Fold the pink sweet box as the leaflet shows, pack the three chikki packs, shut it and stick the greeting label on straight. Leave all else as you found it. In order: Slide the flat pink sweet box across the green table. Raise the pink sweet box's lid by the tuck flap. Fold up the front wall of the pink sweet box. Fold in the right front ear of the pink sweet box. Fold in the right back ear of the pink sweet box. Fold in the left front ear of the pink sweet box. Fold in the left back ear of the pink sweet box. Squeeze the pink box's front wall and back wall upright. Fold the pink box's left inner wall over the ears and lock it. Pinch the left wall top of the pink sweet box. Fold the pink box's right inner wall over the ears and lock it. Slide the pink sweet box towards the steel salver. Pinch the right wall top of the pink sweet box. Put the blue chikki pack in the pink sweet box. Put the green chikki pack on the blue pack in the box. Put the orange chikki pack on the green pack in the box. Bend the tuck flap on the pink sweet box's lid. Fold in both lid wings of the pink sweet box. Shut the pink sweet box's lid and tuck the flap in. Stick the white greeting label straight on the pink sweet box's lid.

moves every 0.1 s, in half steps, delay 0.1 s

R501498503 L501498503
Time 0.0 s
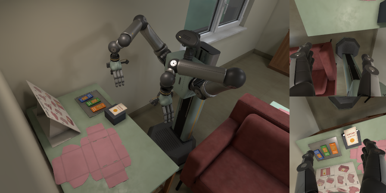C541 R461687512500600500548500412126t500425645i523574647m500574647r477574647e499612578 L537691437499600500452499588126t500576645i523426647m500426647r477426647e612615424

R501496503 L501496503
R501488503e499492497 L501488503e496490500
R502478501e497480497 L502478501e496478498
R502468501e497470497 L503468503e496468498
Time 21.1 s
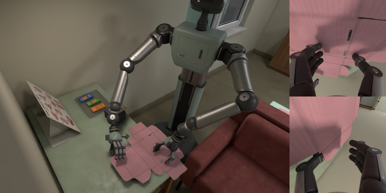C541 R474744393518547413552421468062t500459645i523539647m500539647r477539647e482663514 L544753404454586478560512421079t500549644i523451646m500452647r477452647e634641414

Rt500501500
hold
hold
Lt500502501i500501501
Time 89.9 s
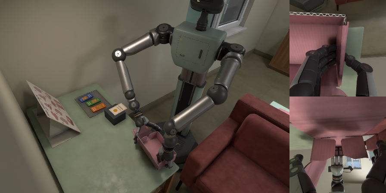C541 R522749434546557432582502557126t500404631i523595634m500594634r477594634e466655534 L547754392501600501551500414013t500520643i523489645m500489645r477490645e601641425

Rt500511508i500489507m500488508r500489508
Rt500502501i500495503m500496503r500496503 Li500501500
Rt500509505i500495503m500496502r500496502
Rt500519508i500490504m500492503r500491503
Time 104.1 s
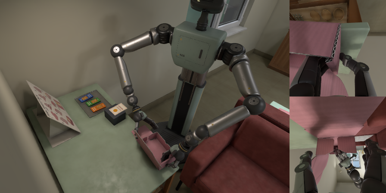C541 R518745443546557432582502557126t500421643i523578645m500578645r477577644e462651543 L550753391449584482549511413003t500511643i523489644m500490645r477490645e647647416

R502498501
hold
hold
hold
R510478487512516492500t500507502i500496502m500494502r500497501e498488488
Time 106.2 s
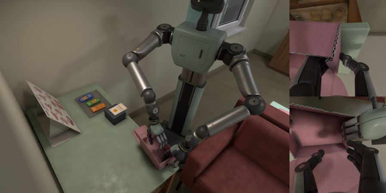C541 R533730405519592466564462433058t500456645i523532647m500531647r477532647e487642497 L550753391449584482549511413003t500511643i523489644m500490645r477491645e647647416

R521528450514520493500t500510500
R523526457505510498500t500502499i500498499m500498499
R522522468t500511498i500493499m500494499r500493499
R513514484500502500500t500503500i500499500m500501500r500499500
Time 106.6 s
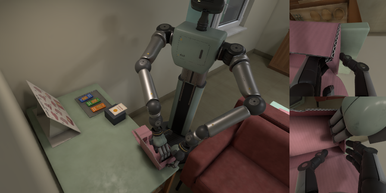C541 R538736395520594472553466422046t500464645i523529646m500528646r477530647e507644485 L550753391449584482548511413004t500511643i523489644m500490645r477491645e647647416

Rt500502500m500501500r500499500
R497498501t500501500i500503500m500503500r500502500
Ri500502500r500502500
hold
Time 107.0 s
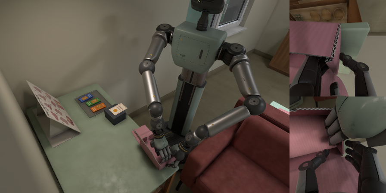C541 R539737393519594472553466422043t500468645i523528646m500529646r477528647e513645483 L550753391449584482549511413004t500511643i523489644m500490645r477491645e647647416

Rt500501500
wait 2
R498498506 Lt500478487i500505500m500511495
R497498507
hold
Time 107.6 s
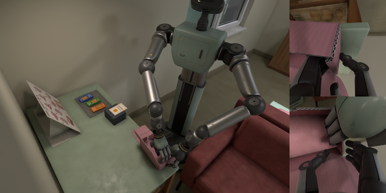C541 R539737393519594472553466422042t500469645i523529646m500529646r477529647e513645483 L550753391449584482548511413003t500511643i523489644m500490645r477491645e647647416

hold
hold
R499508508
R496520514
R495522511 Li500504501r500513493
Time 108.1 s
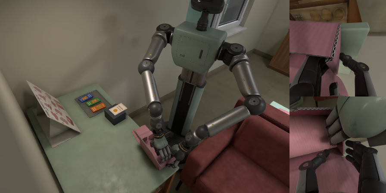C541 R539738394519594472553466422042t500469645i523529646m500529646r477529647e512646483 L550753391449584482548511413003t500511643i523489644m500490645r477491645e647647416

R498516506
R500512504
R500512504
R499514506
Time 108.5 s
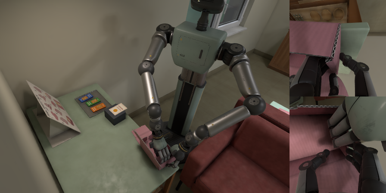C541 R538742394519594472553466422042t500469645i523529646m500529646r477529646e512648484 L550753391449584482548511413003t500511643i523489644m500490645r477491645e647647416

R499518506
R499524506m500499501
R499526506r500499501
R499526508
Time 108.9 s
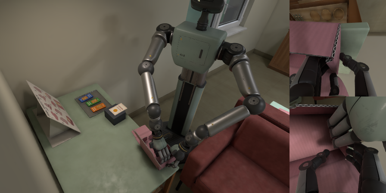C541 R538742394520593470552464423043t500469645i523529646m500529646r477530646e512649484 L550753391450584482549511413004t500511643i523489644m500490645r477491645e647647416

hold
Ri500499501
hold
R499522508t500497501i500502502m500502502r500502502
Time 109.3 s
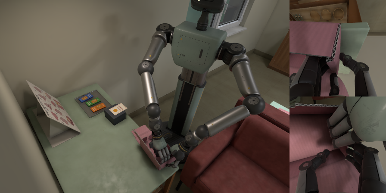C541 R538742394521593469552463423043t500469645i523529646m500529646r477530646e511649485 L550753391450584482549511413004t500511643i523489644m500490645r477491645e647647416

R499506508t500494500i500507502m500507502r500506502
R499488508t500491500i500512501m500512501r500511501
R496472505t500489500i500516501m500516501r500516501
R490458509t500488500i500513499m500514499r500515499
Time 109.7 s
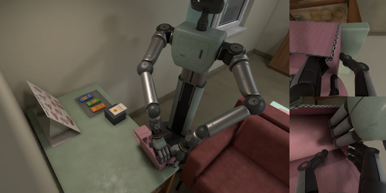C541 R538741395520594471552465422056t500463645i523537648m500537648r477537647e510648485 L550753391450585483548511413003t500511643i523489644m500490645r477491645e647647416

R475452533499498502500t500487500i500510499m500510499r500511499e441474520
R466454555496492505500t500487500i500509499m500509499r500509499e412474543
R468460569486482507500t500487500i500510500m500509500r500509500e399482559 Li500503501r500514492
R479468574477470512500t500487500i500511500m500511500r500510500
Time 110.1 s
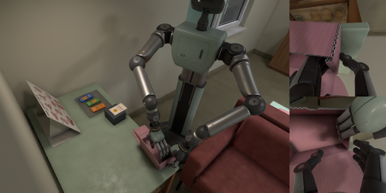C541 R532732402518594470557465426084t500449645i523551647m500551647r477551647e498643489 L550753391450585482548511413003t500511643i523489644m500490645r477491645e647647416

R488474573473464517500t500486500i500511500m500511500r500511500
R493476571473462517500t500488500i500511500m500511500r500511500
R494478569473462517500t500488500i500511500m500511500r500511500
R492480569471462516500t500490500i500508500m500511499r500511499
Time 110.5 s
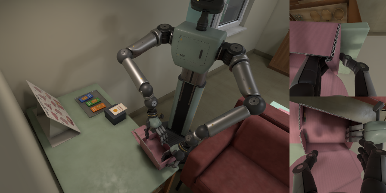C541 R530726417517588457578461451112t500435645i523565647m500565647r477564647e478641505 L550753391450585482548511413003t500511643i523489644m500490645r477491645e647647416

R491482568471462516500t500490499i500511498m500511498r500511498
R490486563471464516500t500490497i500512496m500511496r500511496
R489496556471462516500t500488494i500513494m500511494r500511494e464500574
R487508551471462516500t500485491i500512492m500511492r500512492
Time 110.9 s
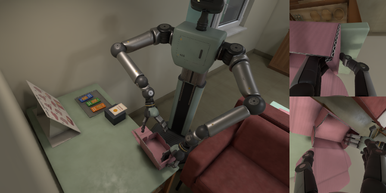C541 R528723431521580444592464483126t500423644i523578645m500578644r477578644e466640523 L550753391450585482549511413003t500511643i523489644m500490645r477491645e647647416

R486522544471462518500i500508494m500508494r500508494 Lt500477487i500502502
R483532539472462519500t500493495
R481536533472462519500r500502499
R481536533471462516500
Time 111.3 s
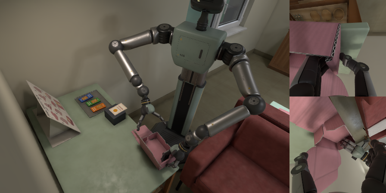C541 R525728440529571436596476517126t500412637i523587638m500587638r477587638e461642538 L550753391450585482549511413003t500511643i523489644m500490645r477491645e647647416

R483538534471462516500
R484538532471464518500
R482544521474468515500e503518512
R483550508480474511500e508522492
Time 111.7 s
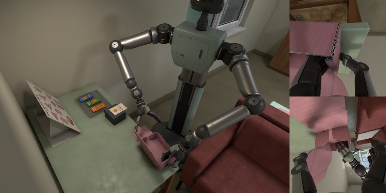C541 R521736446540561431589494546126t500411636i523588638m500588638r477588638e460647548 L550752391450585482549511413003t500511643i523489644m500490645r477491645e647647416

R489550491488484508500e513526475
R493546480
R496526483
R500510496
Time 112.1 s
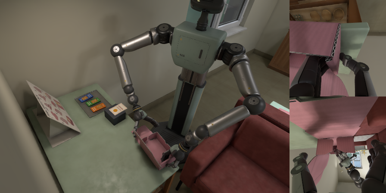C541 R518746444544557431584502555126t500411636i523588638m500588638r477588638e462652544 L550753391450585482549511413003t500511643i523489644m500490645r477491645e647647416

hold
hold
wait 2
R503498499
R503500499
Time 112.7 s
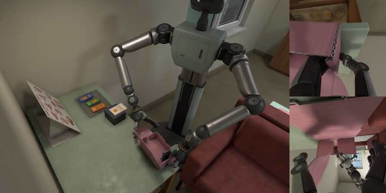C541 R518747444544558431584502555126t500411636i523588638m500588638r477588638e462653543 L550753391450585482549511413003t500511643i523489644m500490645r477491645e647647416

R503500499
Li500501502m500512495
hold
hold
R507504483500498500500
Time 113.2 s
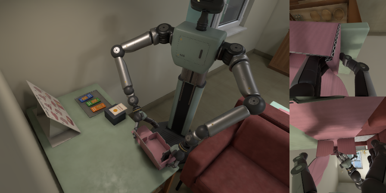C541 R518747443544558431584502555126t500411636i523588638m500588638r477588638e463653543 L550753391450585482549511413003t500511643i523489644m500490645r477491645e647647416

R514508467
R518508462500498500500
R519508467
R517504470
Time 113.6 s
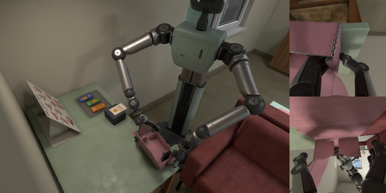C541 R521749437545557432583501556126t500411636i523588638m500588638r477588638e465655538 L550753391450585482548511413003t500511643i523489644m500490645r477491645e647647416

R517502475
R510500487
hold
hold
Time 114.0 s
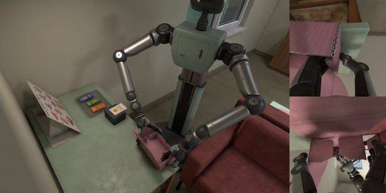C541 R524749432545558432583502556126t500411636i523588638m500588638r477588638e467657533 L550753391450585482548511413003t500511643i523489644m500490645r477491645e647647416

hold
Li500500503
Rt500502502i500497503m500498502r500496503
Rt500505504i500493505m500495504r500495504
Rt500509506i500495504m500491506r500495504
Rt500506504i500493504m500495503r500494504
Rt500506503i500495503m500495503r500494503
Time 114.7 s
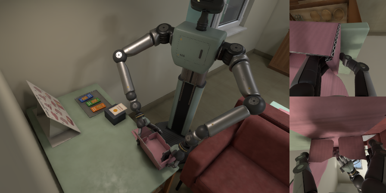C541 R524749433545558432583502556126t500414639i523583641m500584641r477584641e467657533 L550752391450585482548511413003t500511643i523489645m500490645r477491645e647647416

R502500501t500503501i500497501m500499500r500497501
Rt500510505i500495502m500496502r500495502
Rt500518507i500491503m500492503r500491503
Rt500526509i500487505m500488505r500487505
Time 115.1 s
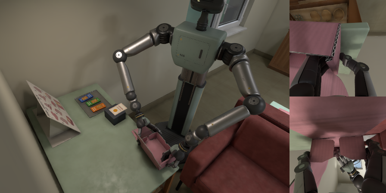C541 R524749432545557431583502556126t500419641i523578644m500579643r477579644e467657533 L550752391450585482548511413003t500511643i523489645m500490645r477491645e647647416

Rt500521507i500491503m500491503r500490504
Rt500516506i500490504m500490504r500489505
Rt500505503i500495503m500496503r500494503
Rt500502501i500497502m500498502r500497502
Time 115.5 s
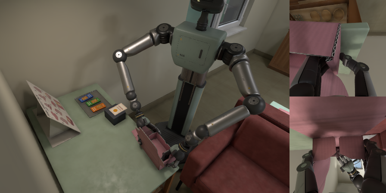C541 R523749433544557431583502555126t500429646i523573646m500573646r477573646e467657534 L550752391450585482548511413003t500511643i523489645m500490645r477491645e647647416

Rt500501501i500498501m500499501r500498501
Rt500501500i500499500m500499500r500499500
Rt500499500m500499500r500499500
Rm500501500
Rt500499500i500500501r500500501
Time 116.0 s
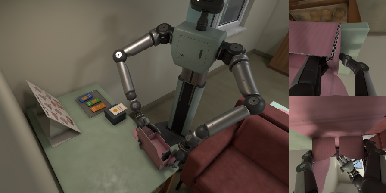C541 R524749433545557431583502556126t500423644i523573647m500575646r477573646e467657534 L550753391450585482549511413003t500511643i523489645m500490645r477491645e647647416

Ri500501500r500501500 Lt500477486i500499503m500512494r500515491
Rm500499500
Rt500501500m500499500
L503512503496498498500
L503516503493496495500
L503522503491494490500
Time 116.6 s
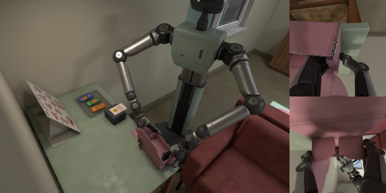C541 R524749433545558431583502556126t500422644i523574647m500575646r477575646e467657534 L550753391451585482549510413003t500511643i523489645m500490645r477491644e646647416

L503526503492494488500
L503530503493492486500t500478488i500511497m500510496r500509497
Rt500499500i500503499m500501500r500502499 L504532502492492483500
Rt500498499i500504498m500503499r500504498 L504536502492494483500e450510505
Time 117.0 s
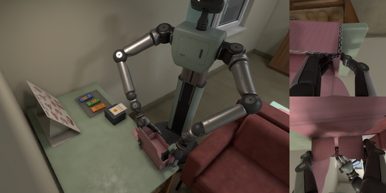C541 R524749433545557431583502556126t500422643i523574647m500575646r477574646e467657533 L550753391459588477553503415003t500512643i523489644m500491645r477491644e641646415

Rt500498499r500503498 L504536502493494482500e449510507
L504538502493494482500
L504540502493496482500
L504540500493496482500
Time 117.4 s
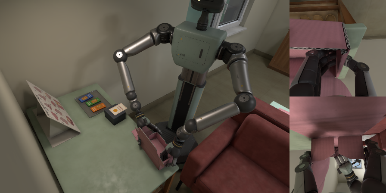C541 R524749433545557431583502556126t500420642i523577645m500578645r477577645e468657533 L549753391470591471557493418003t500512643i523490643m500491644r477492644e633645416

L504540500493496480500
L504540500496496483500
L507538499498498490500
Rt500501500 L507538499
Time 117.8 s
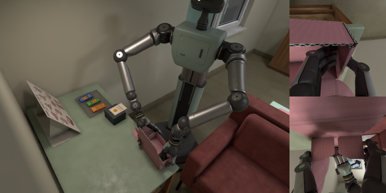C541 R524749433545557431583502556126t500420642i523578645m500578645r477578644e468657533 L549754391481592467559483421003t500513643i523491643m500492643r477493643e625646417

hold
hold
hold
hold
L507528499504498500500
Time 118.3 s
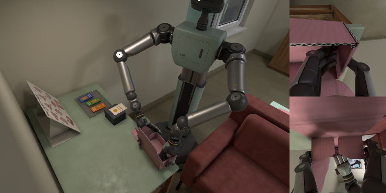C541 R524749433545557431583502556126t500421643i523578645m500578645r477578644e467657533 L549754391482592466559483421003t500513643i523491643m500492643r477493643e625646417

L507518499511498505500
L507514499517502507500
L504510500521506511500
L504510500526510516500
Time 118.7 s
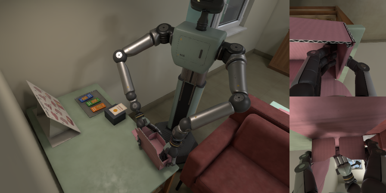C541 R524750432545558432583502556126t500421643i523578645m500578645r477578644e467657533 L549753391477594474559492420003t500513643i523491644m500491644r477492644e628645416

L503510499529512519500
L503510499528512521500
L500510500526512520500i500510495m500511496r500511496
L500510500524512519500
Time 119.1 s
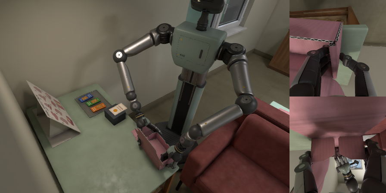C541 R524749432545558432583502556126t500421642i523578645m500578645r477578644e467657533 L550753390462592494552516416003t500511642i523490645m500490645r477490645e636646415

Rt500499500 L499508502524512521500t500480489i500512494m500513494r500512494
L499506502519510521500
L499504502515508520500t500481491r500514494
Rt500501501 L499504502508506512500
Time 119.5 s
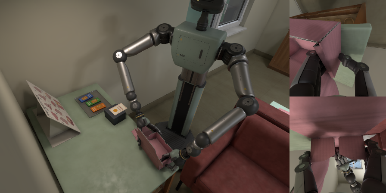C541 R524749432545558432583502556126t500419642i523578645m500578645r477578644e467657533 L550754390449585511541535416003t500509641i523489646m500489646r477488646e640649416

hold
L498502504t500483492i500514493m500516493r500516492
Rt500503502
Rm500499500 L498502504501500503500
L500502504499500508500
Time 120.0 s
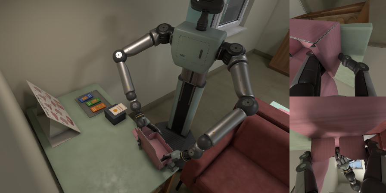C541 R524749433545558431583502555126t500419642i523578645m500579644r477578644e467657534 L550754390447583513538538416003t500509641i523488645m500488646r477488646e641651417

R504500502500498500500t500503501 L502500505496502515500t500484493
Rm500499500 L502500505491502520500e531510504
Rt500503501 L502498505491502522500
R504498502 L503500503491502522500
